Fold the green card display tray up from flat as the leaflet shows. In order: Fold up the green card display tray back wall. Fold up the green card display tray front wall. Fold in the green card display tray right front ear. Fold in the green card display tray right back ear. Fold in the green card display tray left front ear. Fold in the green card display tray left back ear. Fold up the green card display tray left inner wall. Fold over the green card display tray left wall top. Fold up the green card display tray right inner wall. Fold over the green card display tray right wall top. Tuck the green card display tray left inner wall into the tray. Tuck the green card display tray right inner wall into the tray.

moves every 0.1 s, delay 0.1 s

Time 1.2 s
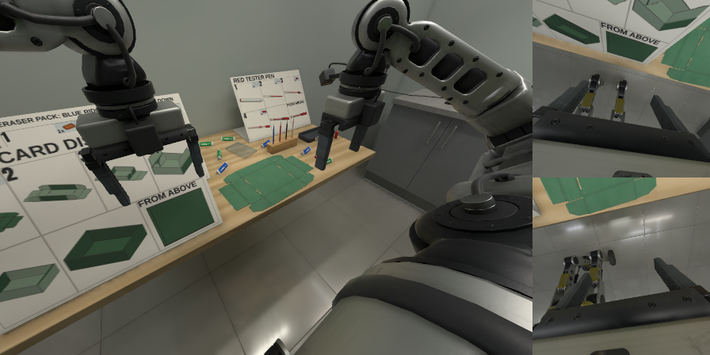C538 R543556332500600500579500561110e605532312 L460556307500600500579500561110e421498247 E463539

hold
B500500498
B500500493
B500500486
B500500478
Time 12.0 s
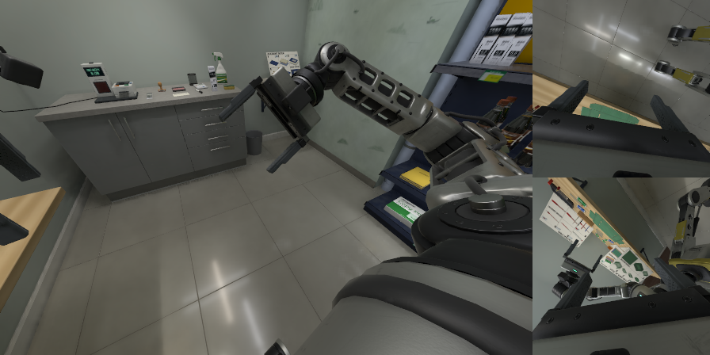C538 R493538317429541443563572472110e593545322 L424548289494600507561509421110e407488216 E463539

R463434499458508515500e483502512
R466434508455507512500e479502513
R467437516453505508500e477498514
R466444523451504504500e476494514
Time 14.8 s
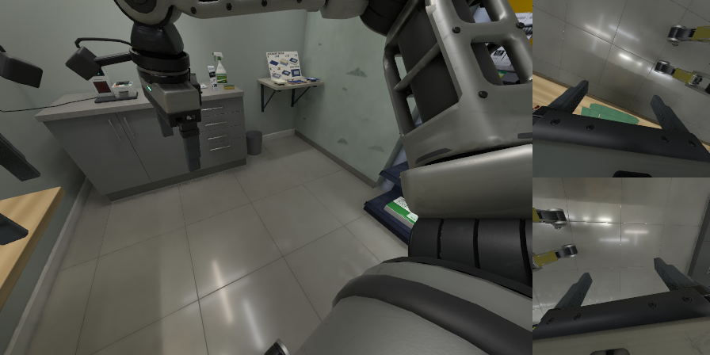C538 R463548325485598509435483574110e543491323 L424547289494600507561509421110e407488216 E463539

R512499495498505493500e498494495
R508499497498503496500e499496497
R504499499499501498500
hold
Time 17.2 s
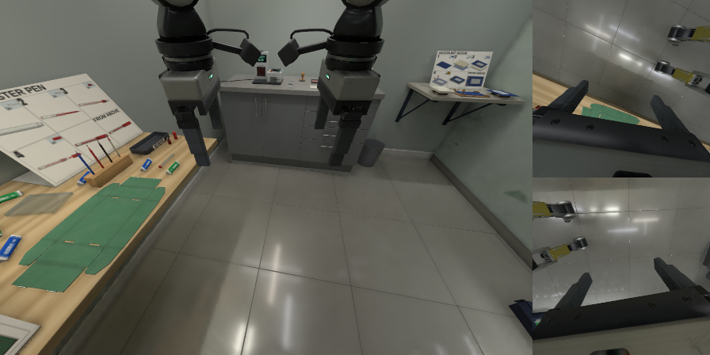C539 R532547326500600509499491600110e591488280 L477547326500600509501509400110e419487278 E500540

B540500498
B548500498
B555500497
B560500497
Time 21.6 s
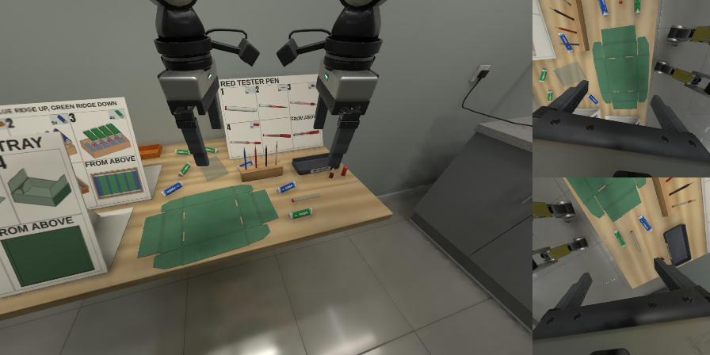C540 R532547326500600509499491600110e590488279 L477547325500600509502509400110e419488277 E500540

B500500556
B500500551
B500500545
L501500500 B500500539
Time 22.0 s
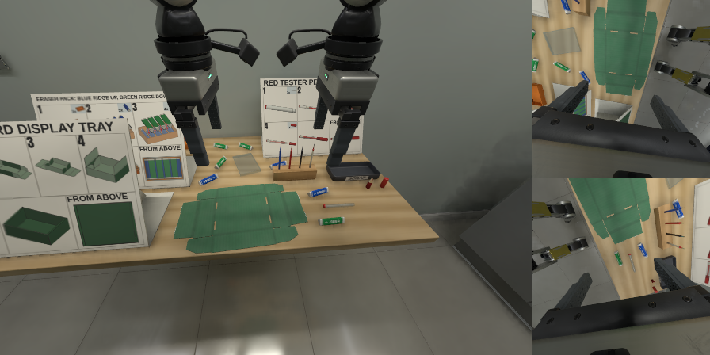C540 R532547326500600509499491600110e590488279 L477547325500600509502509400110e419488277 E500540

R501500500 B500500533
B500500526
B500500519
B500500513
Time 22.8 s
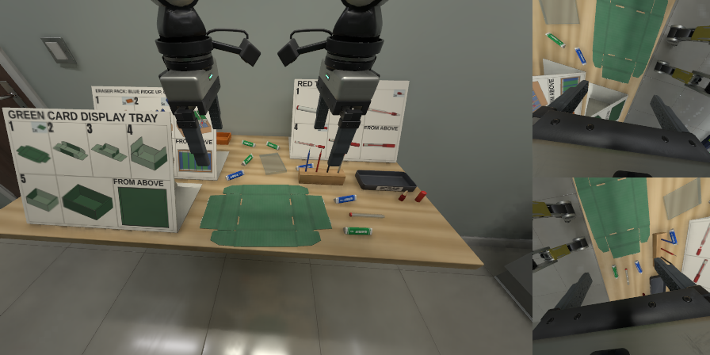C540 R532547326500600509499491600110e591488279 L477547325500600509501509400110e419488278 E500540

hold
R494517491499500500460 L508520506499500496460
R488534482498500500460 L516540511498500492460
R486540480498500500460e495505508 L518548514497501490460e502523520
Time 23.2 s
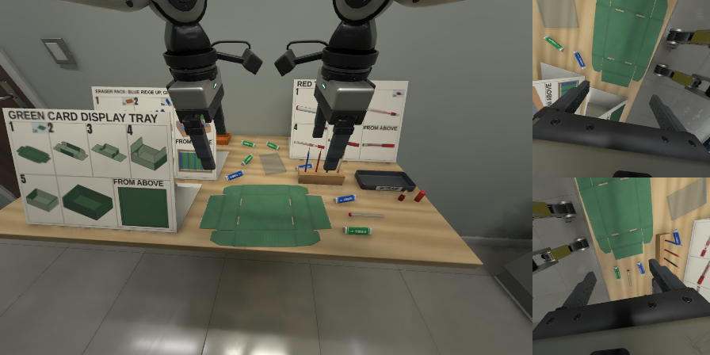C539 R530552323500600508499492600078e591488280 L480553327504600508501508400090e419489280 E500540

R486538480498500500460e492503508 L518547513497501490478
R485538478497500500460e489504510 L518546512498500491500
R485539479497500500471 L518546513498500490500
R486538480498500500500 L518545513498500490500
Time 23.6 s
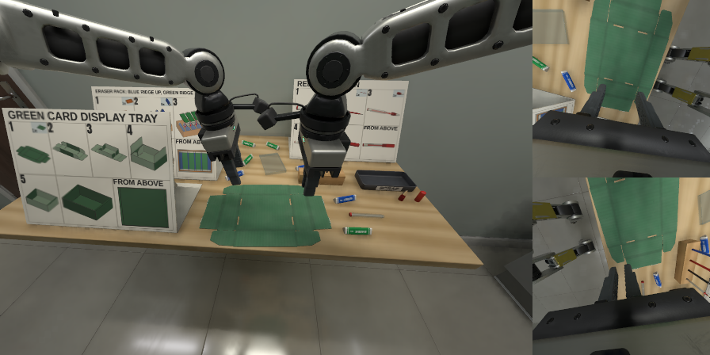C539 R524569314500600504499496600000e587490284 L488574333519598503501503400053e421500289 E500540

R486538480498500500500 L516541512498500491500
R487536480498500501500e482508513 L513531509499500493500e506522511
R488532482498500501500e482507511 L509521506499500496500
R491524486 L504510503
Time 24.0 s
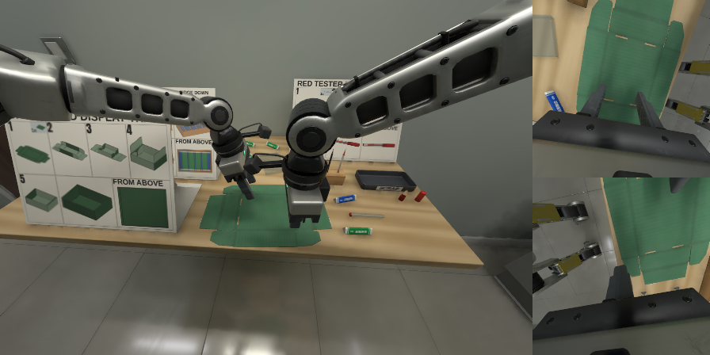C540 R518586305500600501499499600000e580494290 L494590337530595501502500400053e423513295 E500540

R495516491499500500500
R497508496
R499503498
hold
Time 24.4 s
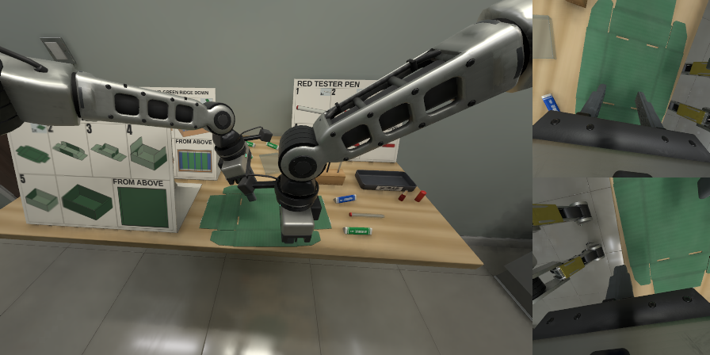C540 R516592302500600500499500600000e575496293 L495591338531595500502500400053e424515297 E500540

R500500500
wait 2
R500513501 L500519500
R500525501 L500537501
R499530502e487512510 L500534501
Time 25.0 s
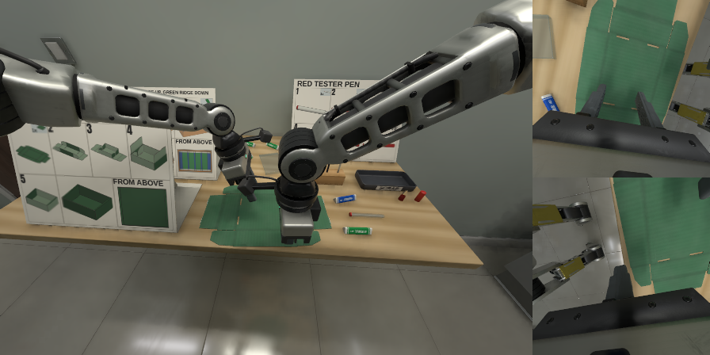C539 R516594302500600500499500600000e574498294 L495594338531595500502500400053e424517297 E500540

R499528501e491516511 L500521500
R500520500e499518509 L500517499
R500512502e503514506 L500516500
R500505505e502507503 L500512500500501500500
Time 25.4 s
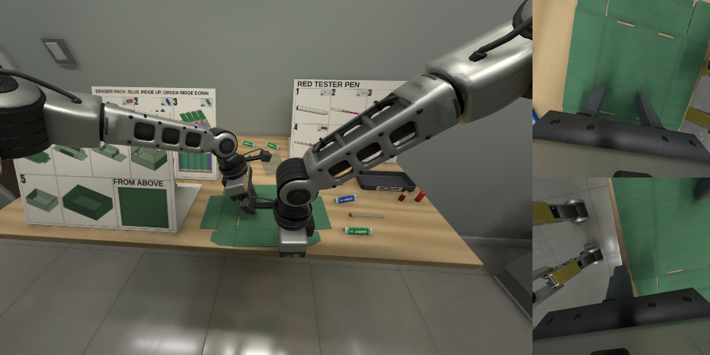C539 R516606302500600500499500600000e571505298 L495606338531595500502500400053e425523299 E500540

R500502507e502503501
R501502509
R501501510
R501498508 L500512500500500500500
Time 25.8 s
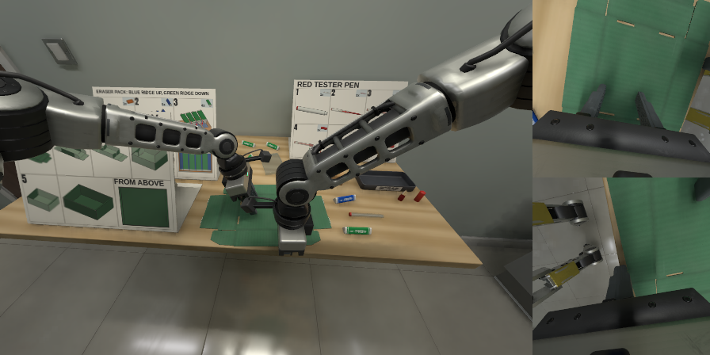C539 R516607304500600500499500600000e572507300 L495606339531595501501500400053e425523300 E500540

R500494507
R499490507
R499487508
R499486510
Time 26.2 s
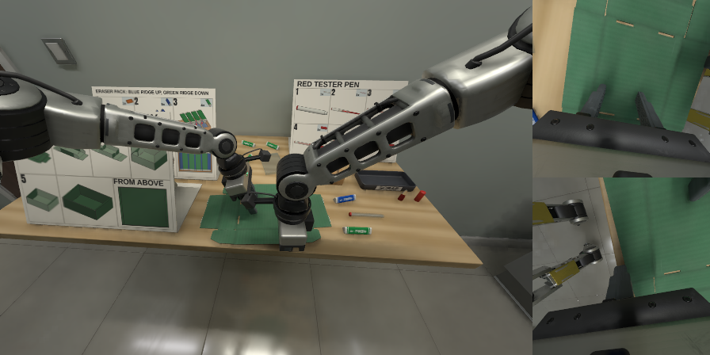C539 R516605305500600499499501600000e573507299 L495606339532595501502500400053e425523300 E500540

R499487513
R499488517
R499489520
R499493523
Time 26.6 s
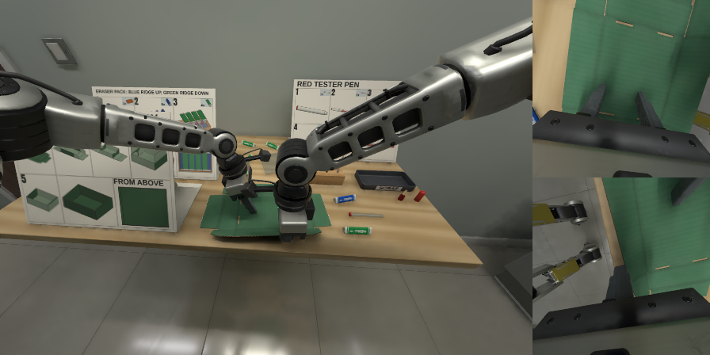C539 R516599308501600498499502600000e575505298 L495606339532595501502500400053e425523300 E500540

R500499520
R500501519e497502502
R500503518
R499506516
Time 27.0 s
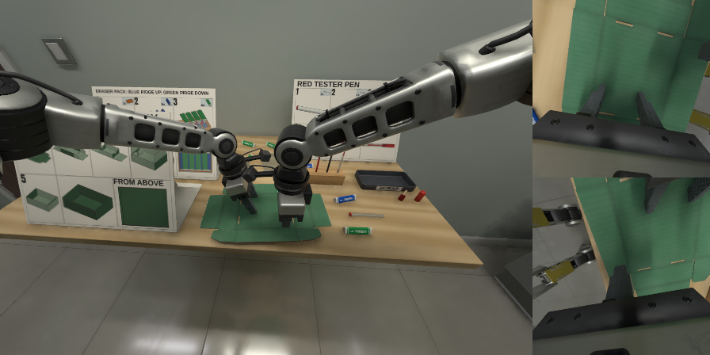C539 R516598317500600500499500600000e575506299 L495606339532595501502500400053e425523300 E500540

R500510514
R500511512
R500507508
R500486501
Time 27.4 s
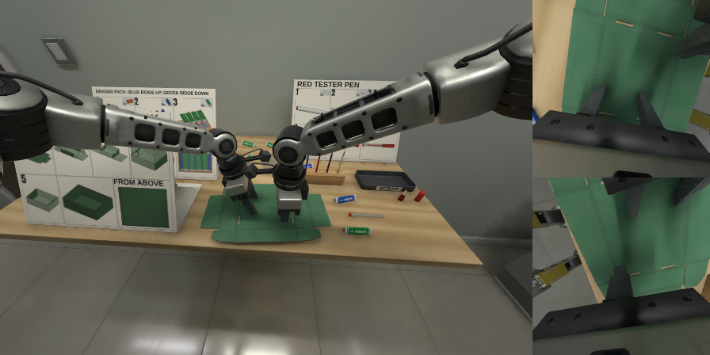C539 R516601323500600500499500600000e574510301 L495606339532595501502500400053e425523300 E500540

R500467499501500500500 L499511498
R500476517506500500500e501485493 L499502497
R500496539511500500500e493497500 L499493493
R500504549513500500500e490504504 L500491481
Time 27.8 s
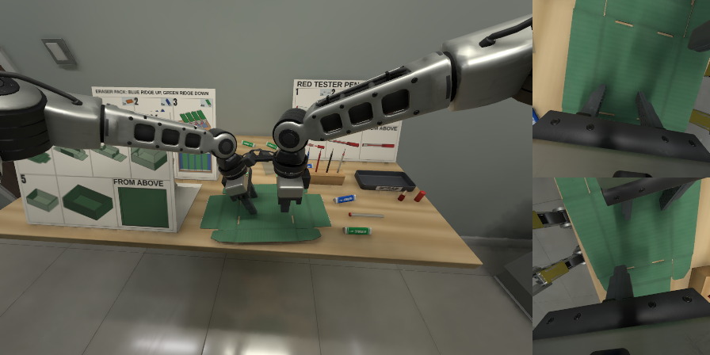C539 R515593326500600504499496600000e575506298 L494606339531595501502500400053e425523299 E500540

R500505550514500500500e490508506 L500496471e493484494
R500504550514500500500e494516508 L500510479e498494498
R500505550514500500500e494519508 L500518494
R501506549514500500500e493518507 L500514499
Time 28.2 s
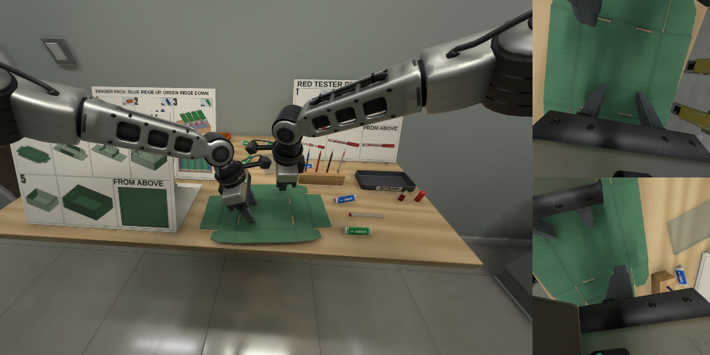C539 R515594348500597524499476597000e571510301 L495605330531595501502500400053e423518297 E500540

R500505544513500500500e494519507 L500513500
R500504529508500500500e497515505
R500503513
R500501505
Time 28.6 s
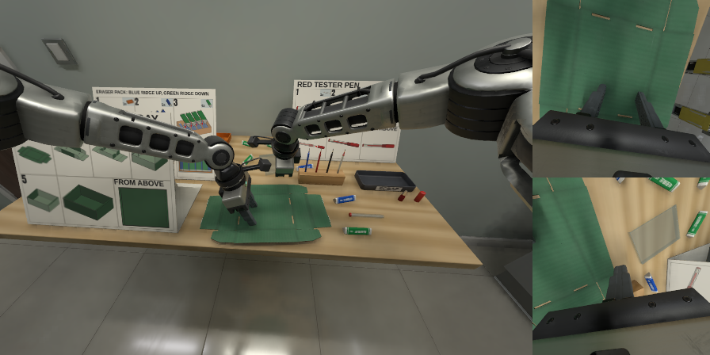C539 R515596365500592540499460592000e569518304 L495606330532595501502500400053e423519298 E500540

R499501503501500500500
hold
hold
hold
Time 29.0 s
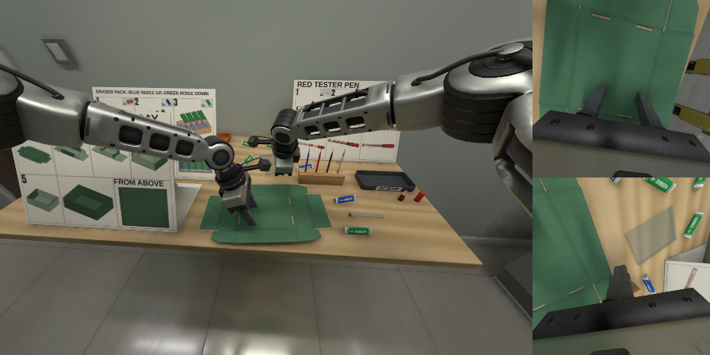C539 R515596366500591541499459591000e568518304 L495606330532595501502500400053e423519298 E500540

hold
R501502502
hold
R501502502
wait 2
R498517502501498500500
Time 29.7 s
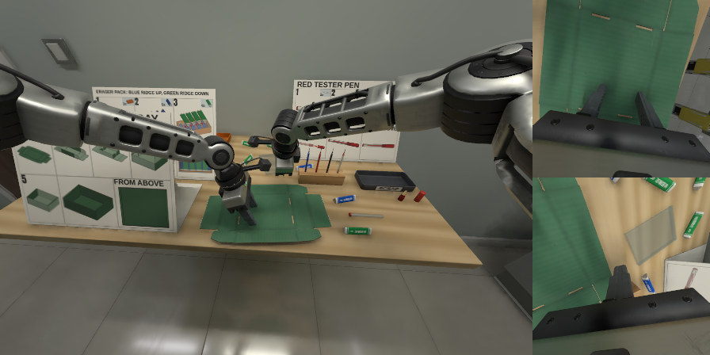C539 R515596367500591541499459591000e568519304 L495606330532595501502500400053e423519298 E500540

R497531503503497501500
R498527502e502519503
R500515500501500500500e502513502
R501506498e503504500
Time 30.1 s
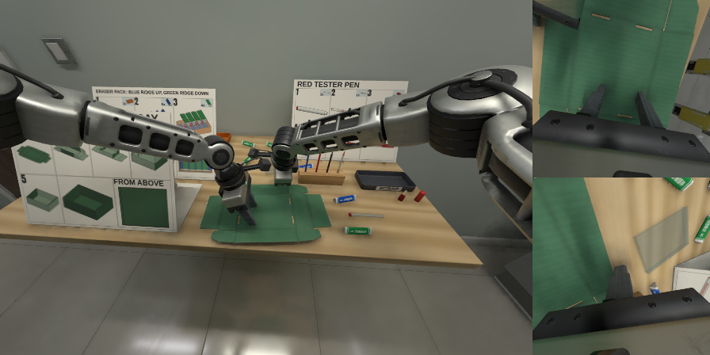C539 R514606367498590544497456590000e568525305 L495606330531595501502500400053e423519298 E500540

R500503495
R500503494
R500502494
R500499493
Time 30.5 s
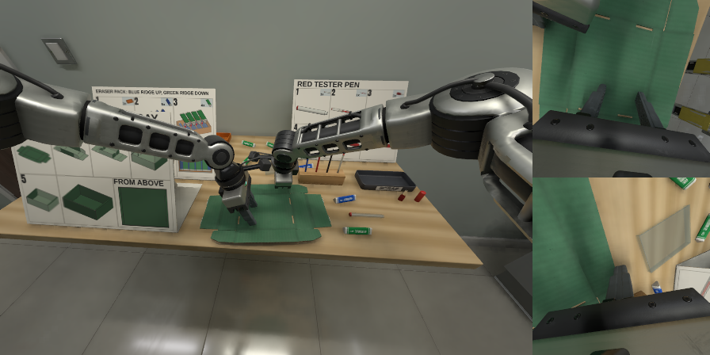C539 R515606365498589545497455589000e569525305 L495606330532595500501500400053e423519298 E500540

R500495493
R499492492
R498492491
R498492489
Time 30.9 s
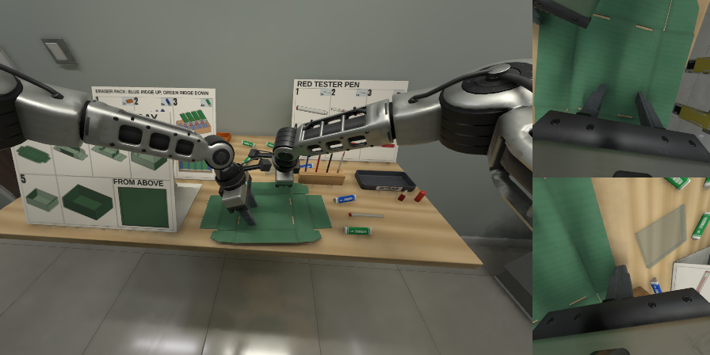C539 R515603364499589546498454589000e570523305 L495606329531595500500500400053e423519298 E500540

R498492486497499500500
R498494483495499500500
R498495481492499500500
R498498480488499500500
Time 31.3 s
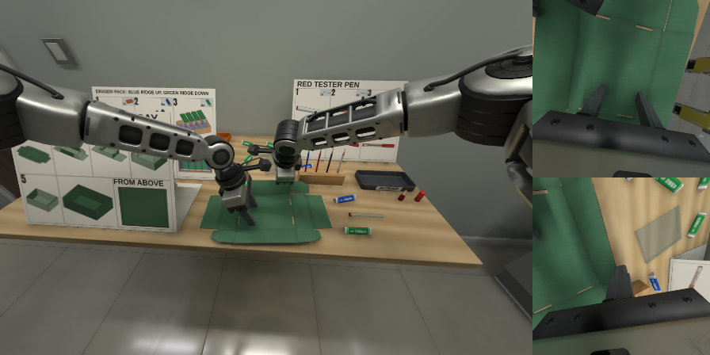C539 R515597360499590544497456590000e573519304 L495606330532595500500500400053e423519298 E500540

R498502479486499500500
R499507479487499500500
R499511480488499500500e499503501
R500511485489500500500
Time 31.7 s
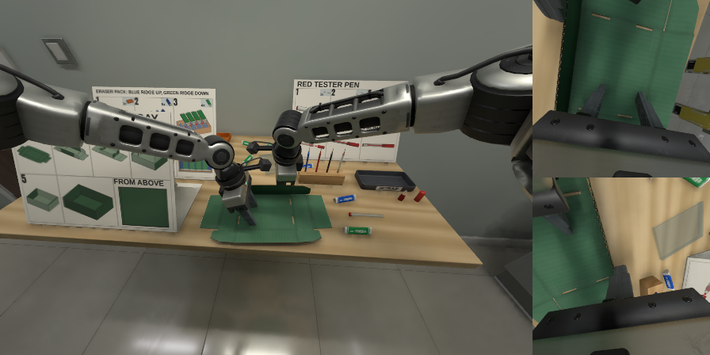C539 R515597352499596529497471596000e574518303 L495606330532595500500500400053e423519298 E500540

R500512487491500499500
R500513489494500499500
R500509493
R500489500
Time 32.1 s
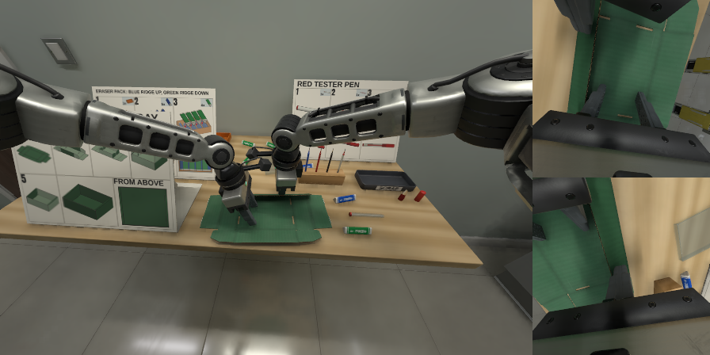C539 R515600347499598519497481598000e574520304 L495606330532595500500500400053e423519298 E500540

R501472501 L499511501
R501477484497500501500e508484494 L499502502
R501496463495500500500e511488494 L499493506
R501505452494500500500e511492495 L500491520500498500500
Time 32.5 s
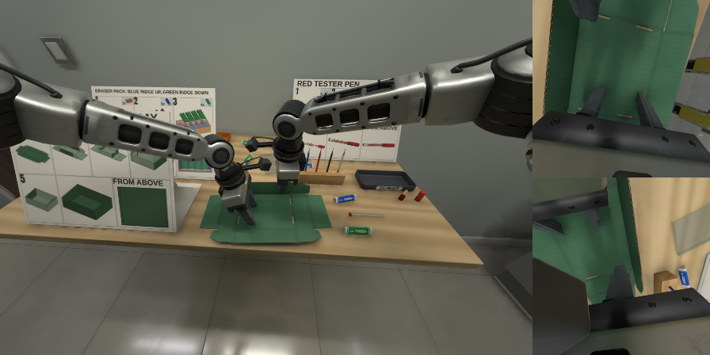C540 R515593341499599516497484599000e576515301 L494605329531595500500500400053e423519297 E500540

R501505450494500500500e510495496 L501496530501497500500
R501507450493500500500e508495496 L500510522
R501507451493500500500 L500518508
R501506452494500499500 L500514501
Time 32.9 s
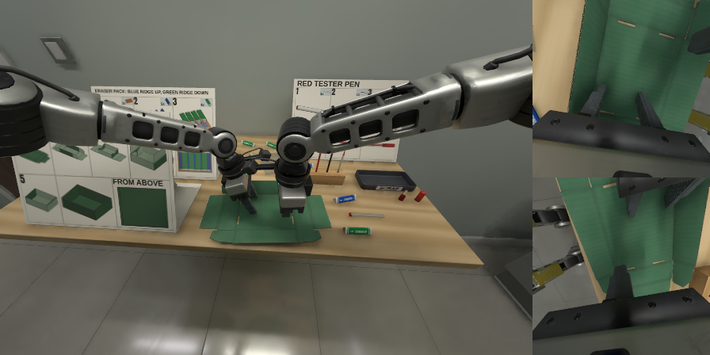C540 R516595319499600506497493600000e581513299 L494606339531595501503500400053e425522299 E500540

R501506457495500500500
R501505474496500500500
R500503490
R500501498
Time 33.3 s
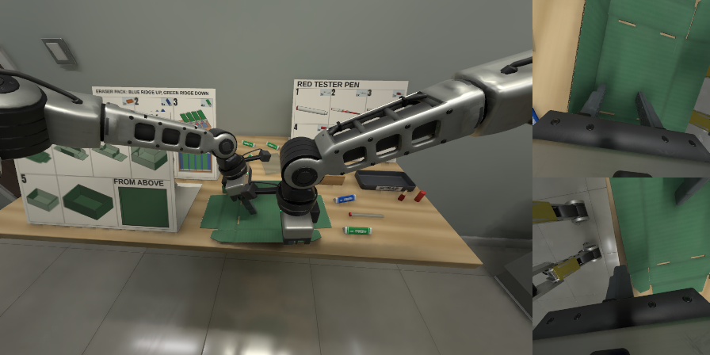C539 R517597304500600501497499600000e582512299 L495606339531595501503500400053e425523300 E500540

hold
hold
hold
R500501501
R500504501
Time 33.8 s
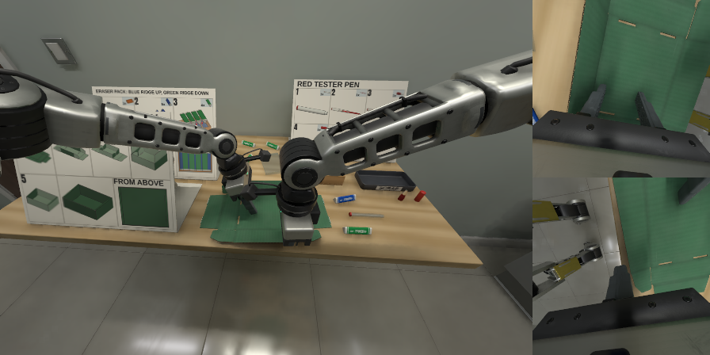C539 R517597303500600501497499600000e582512299 L495606339531595501503500400053e425523300 E500540

R499519501499501500500e494508505
R498531502e490514508
R499523505e493510505
R500508508500501500500e498505502
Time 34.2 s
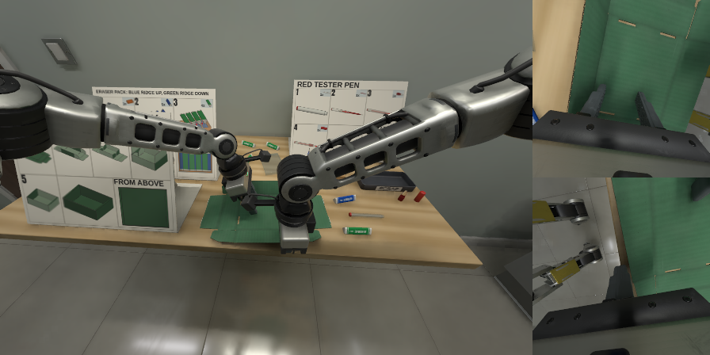C539 R516606303500600499497501600000e580516301 L495606339531595501503500400053e426523300 E500540

R500500509e501501500
R500497508
R500494510
R500491511
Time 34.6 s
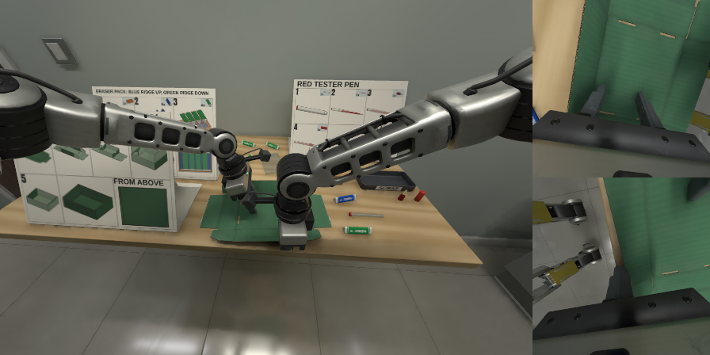C539 R516605306500600499498501600000e580516301 L494606339531595501504500400053e425523300 E500540

R499490512
R499490513
R499491516
R499491518
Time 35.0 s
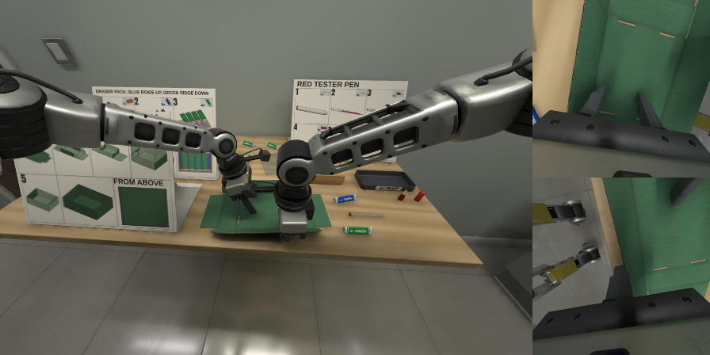C539 R516600309500600499498501600000e580515301 L494606340531595502504500400053e425523300 E500540

R499494519
R499497520
R500500520
R500504519
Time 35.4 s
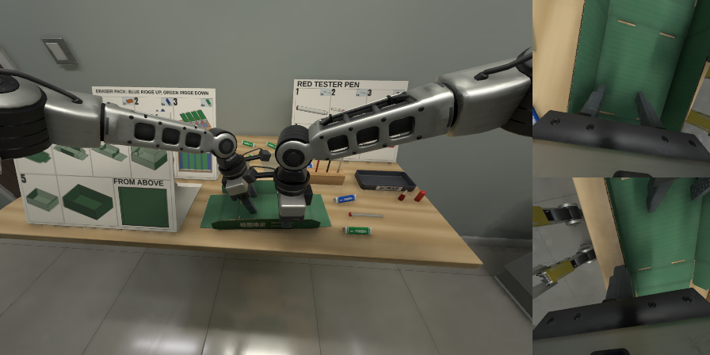C539 R516598317500600500498500600000e581515301 L495606339531595501504500400053e426523300 E500540

R500508517e495504503
R500510515e495505503
R500512512e496507503
R500509509e498505502
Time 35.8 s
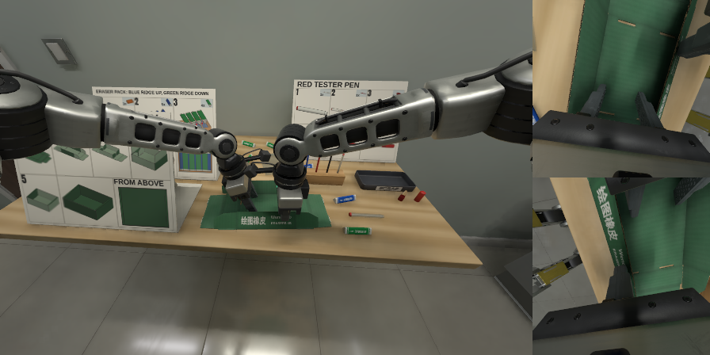C539 R516601323500600500498500600000e579517302 L495606339531595501504500400053e426523300 E500540

R500488502e503492497
R503470495e508482492 L500510499
R518475485500500496500e515480489 L500502498
R535491476500500492500e519485488 L500493496500501500539
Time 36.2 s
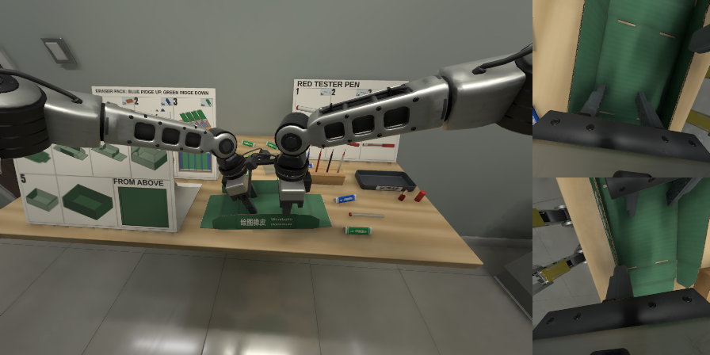C539 R517593322501600500498500600000e580514300 L495606339531595501504500400053e426522299 E500540

R542499472500500490500e522487487 L500491490
R540500473500500490500e520490488 L501495486501502500500
R524500484e511494492 L500509489
R508500495499500498500e503497497 L500517496
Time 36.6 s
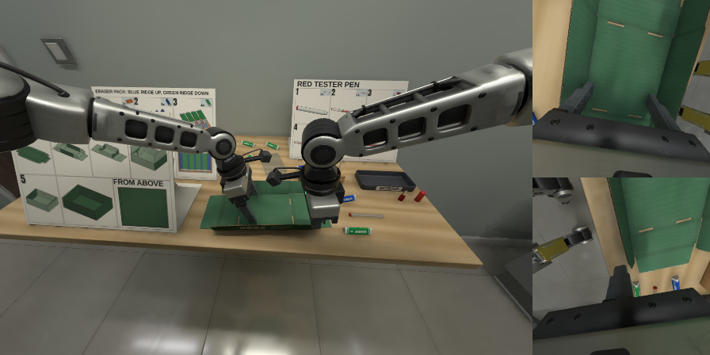C539 R534593311514599500498500600000e589509295 L495604335531595501502501400092e424520298 E500540

Re499499500 L500514500
L500512500
hold
hold
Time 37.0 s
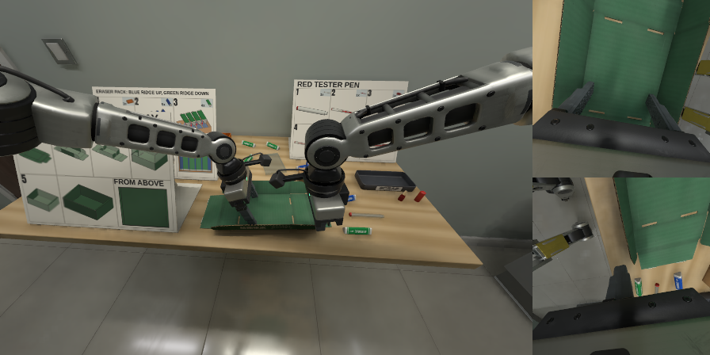C539 R535592310515599500498500600000e590508294 L495606335531595501502500400092e424521299 E500540

hold
R500520502500499500500
R501535505500499499540
R501527511500499500540 L500512500
R500511516500500501539
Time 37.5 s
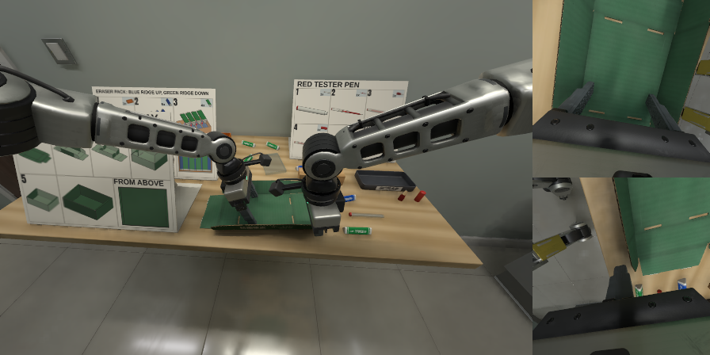C539 R535600311516599500497501600005e588512297 L495606335531595501502500400092e424521299 E500540

R497503518500500502500
R494501516500500503500
R490500511500500504500
R485501508501500505500
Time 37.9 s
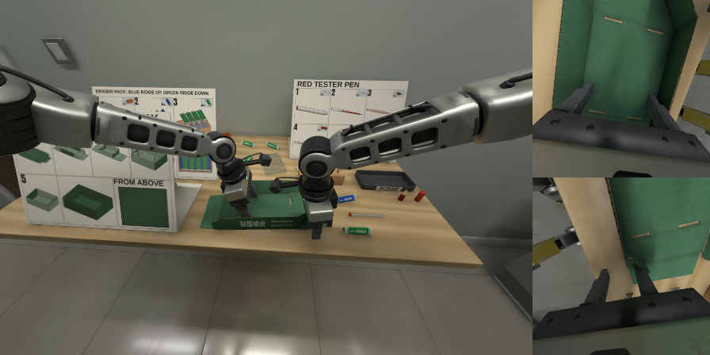C539 R534603318513599500497500600043e588516299 L495606335531595501502500400092e424521299 E500540

R480503505500500506500
R475504502499499506500e489503505
R474502500499499505500
R473501500499499506500
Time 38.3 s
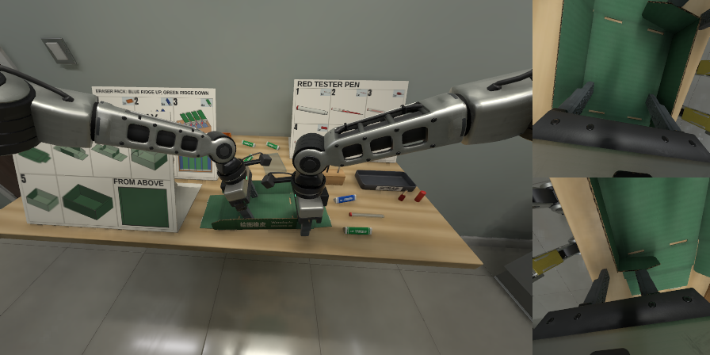C539 R526603319506600500498500600044e585517299 L495606334531595501502500400092e424521299 E500540

R482500501
R494500501500500502500
hold
R500501501500500500465
